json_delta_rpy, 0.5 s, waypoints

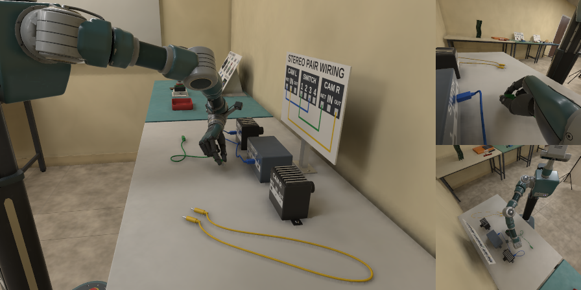R 469 -284 32, -18 -56 -81, -97 -4 25, 0, tips 30 53 121, 22 74 128, 6 40 65, -10 38 58, -21 38 54. Base. Camera -256 -862 463, 72 59 -37, 64 -77 0

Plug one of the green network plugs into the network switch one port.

{"arm": {"position": {"x": -18.8, "y": 5.3, "z": -22.4}, "rotation": {"roll": -2.3, "pitch": 5.5, "yaw": -1.2}, "thumb": {"thumb_x": -1.7, "thumb_y": 9.4, "thumb_z": -4.4}, "index": {"index_x": -0.2, "index_y": -13.1, "index_z": -2.2}, "middle": {"middle_x": 0.0, "middle_y": 0.0, "middle_z": 0.1}, "ring": {"ring_x": -0.6, "ring_y": -0.4, "ring_z": 0.7}, "little": {"little_x": 1.0, "little_y": -0.3, "little_z": 0.6}}}
